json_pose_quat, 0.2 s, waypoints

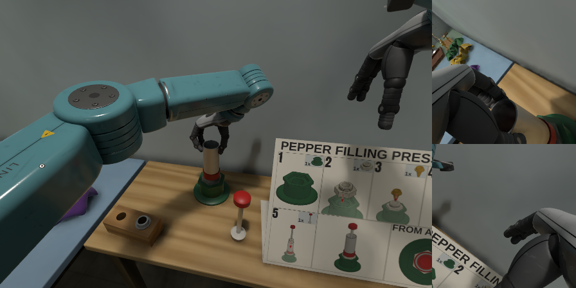R 544 -163 372, 0 0 -100, 100 0 0, 96, tips 15 -12 123, 21 106 124, 4 106 125. L 628 135 180, 0 0 -100, -20 -98 0, 40, tips 16 -20 124, 21 -75 125, 4 -74 125. Base. Camera 189 19 498, 81 19 -56, 23 -97 0
{"right": {"position": [0.544, -0.163, 0.372], "rotation": [0.001, -0.707, -0.707, 0.000], "gripper": 0.096, "thumb": [0.015, -0.012, 0.123], "index": [0.021, 0.106, 0.124], "middle": [0.004, 0.106, 0.125]}, "left": {"position": [0.628, 0.135, 0.180], "rotation": [0.000, -0.995, 0.100, 0.000], "gripper": 0.040, "thumb": [0.016, -0.020, 0.124], "index": [0.021, -0.075, 0.125], "middle": [0.004, -0.074, 0.125]}, "base": [0.000, 0.000, 0.000]}

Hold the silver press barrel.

{"right": {"position": [0.543, -0.162, 0.372]}, "left": {"position": [0.629, 0.135, 0.180], "rotation": [0.000, -0.954, 0.298, 0.000], "gripper": 0.025, "thumb": [0.017, -0.045, 0.117], "index": [0.021, -0.058, 0.121], "middle": [0.005, -0.064, 0.122]}}
